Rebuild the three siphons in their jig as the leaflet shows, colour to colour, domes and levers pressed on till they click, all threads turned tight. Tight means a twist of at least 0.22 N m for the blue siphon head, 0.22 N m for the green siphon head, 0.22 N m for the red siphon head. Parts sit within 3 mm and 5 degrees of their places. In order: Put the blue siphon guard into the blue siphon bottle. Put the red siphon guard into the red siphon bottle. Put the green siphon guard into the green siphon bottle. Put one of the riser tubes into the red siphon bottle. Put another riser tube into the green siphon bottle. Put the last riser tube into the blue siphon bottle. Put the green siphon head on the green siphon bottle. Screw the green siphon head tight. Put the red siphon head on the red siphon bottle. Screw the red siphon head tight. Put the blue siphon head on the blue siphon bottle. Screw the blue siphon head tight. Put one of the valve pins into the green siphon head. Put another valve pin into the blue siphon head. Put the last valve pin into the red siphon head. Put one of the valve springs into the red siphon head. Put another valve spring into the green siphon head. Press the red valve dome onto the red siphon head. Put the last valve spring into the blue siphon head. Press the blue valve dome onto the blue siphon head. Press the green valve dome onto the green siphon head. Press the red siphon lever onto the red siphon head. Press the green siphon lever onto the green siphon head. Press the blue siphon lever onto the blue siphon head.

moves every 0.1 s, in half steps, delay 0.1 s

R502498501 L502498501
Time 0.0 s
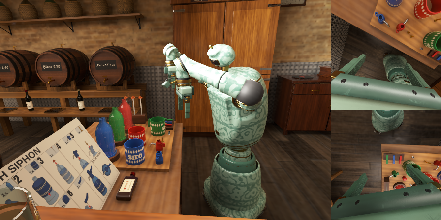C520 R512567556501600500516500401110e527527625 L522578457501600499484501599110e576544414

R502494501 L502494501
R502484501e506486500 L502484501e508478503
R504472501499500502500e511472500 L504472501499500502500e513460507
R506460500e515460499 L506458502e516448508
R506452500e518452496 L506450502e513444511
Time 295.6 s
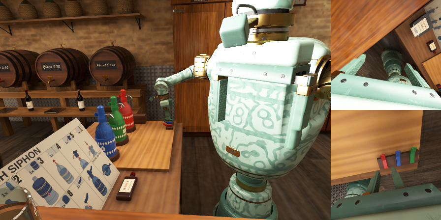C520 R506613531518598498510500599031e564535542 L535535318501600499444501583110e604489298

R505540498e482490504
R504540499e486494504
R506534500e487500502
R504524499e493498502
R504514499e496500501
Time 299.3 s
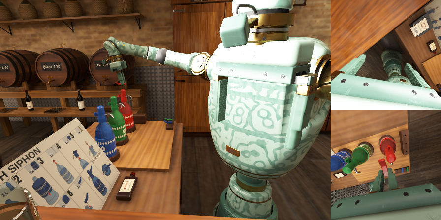C520 R440554525518598498515500599013e501517529 L535535318501600499444501583110e604489298

R485490499e487498489
R484490497500500500500e486488485
R484492499
R480492497
R472504496
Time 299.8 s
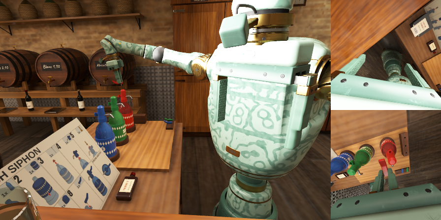C520 R436552525518598498516499599013e497514525 L535535317501600499444501583110e604489298

R461520495
R465540496
R477554498499502502500
R491550501
R499538502
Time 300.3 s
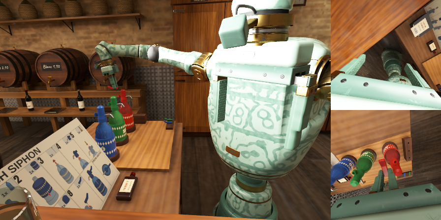C520 R429561524519598498516499599013e491512518 L535535317501600499444501583110e604489298

R502520501
hold
hold
hold
hold
R505502517
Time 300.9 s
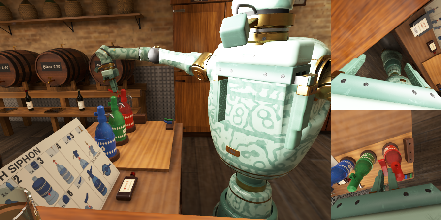C520 R429565524518598497517500599013e491514519 L535535318501600499444501583110e604489298

R506504532
R508508539500498500500
R506510536
R504512525
R503516510
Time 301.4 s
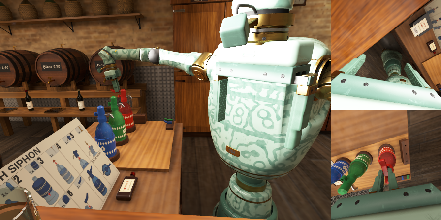C520 R430567532518598497516500599013e492515520 L535535318501600499444501583110e604489298

R501518503
R500518500
R500518500
R500516500
R500522500
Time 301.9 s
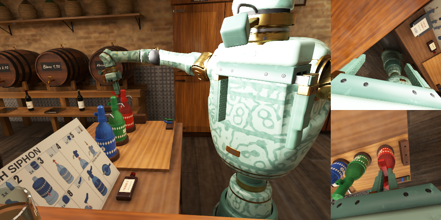C520 R430570532518598498516499599013e492517520 L536535317501600499444501583110e604489298

R500526500
R501528503
R501526503
R501516503
R501506503
